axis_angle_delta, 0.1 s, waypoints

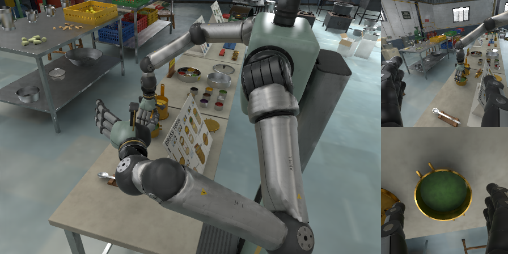R 565 -209 84, -1 -1 -100, 15 99 -1, 126, tips 0 -76 145, 23 74 147, 0 74 147, -23 74 146. L 404 331 499, 49 -87 -7, -86 -47 -18, 126, tips 0 76 145, 23 -74 147, 0 -74 147, -23 -74 147. Base. Camera 133 847 888, 15 -79 -59, -96 -25 9

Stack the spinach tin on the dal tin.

right position: 0.0 0.0 -0.6; thumb: 0.0 0.1 0.0; index: 0.0 0.0 0.0; middle: 0.0 -0.1 0.0; ring: 0.0 -0.1 0.0
left position: 0.0 0.0 0.1; rotation: 0.68 -0.73 0.01 0.1
base: 0.0 0.0 -0.1
